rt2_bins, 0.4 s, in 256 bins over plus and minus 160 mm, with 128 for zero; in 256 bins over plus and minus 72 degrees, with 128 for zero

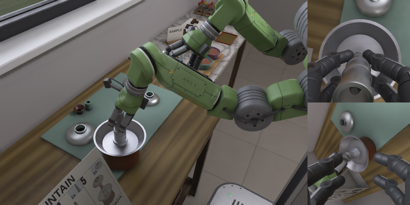R 432 200 298, 42 46 -78, -52 -58 -63, 42, tips 18 -29 146, 18 29 146, -18 29 147, -18 -29 146. L 500 387 174, 30 11 -95, 24 -97 -4, 11, tips 19 12 147, 18 -15 147, -18 -14 147, -18 14 146. Base. Camera 106 842 765, 40 -65 -64, -83 -55 5

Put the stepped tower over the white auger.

0 128 129 128 128 128 128 171 128 128 128 128 128 128 128 128 128 128 128 128 128 128 128 128 128 128 218 128 133 128 128 125 127 128 124 127 128 132 128 128 128 128
